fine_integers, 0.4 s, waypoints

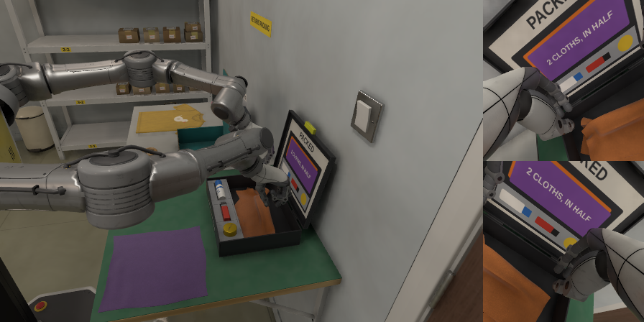R 814 -95 130, 5 0 -100, 100 -1 5, 12, tips 16 37 135, 26 64 136, 7 65 135, -11 43 71. L 825 87 152, 0 0 -100, -100 0 0, 12, tips 16 -37 135, 26 -65 135, 7 -65 135, -11 -43 71. Base. Camera 563 -743 701, 20 82 -53, 97 -22 2
81375,-9508,13021,22043,21853,562,1155,1625,3685,13456,2602,6417,13585,659,6502,13534,-1072,4329,7111,82542,8732,15174,-22159,22264,-48,1185,1623,-3675,13462,2566,-6508,13510,664,-6451,13521,-1113,-4330,7118,0,0,0

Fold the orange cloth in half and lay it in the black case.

78835,-9203,6544,21508,21220,1720,1163,1613,3663,13467,2640,6412,13594,657,6504,13531,-1073,4358,7044,82545,8722,15181,-22157,22260,-46,1213,1607,-3677,13464,2552,-6453,13514,675,-6532,13495,-1115,-4328,7126,3,-1,-1
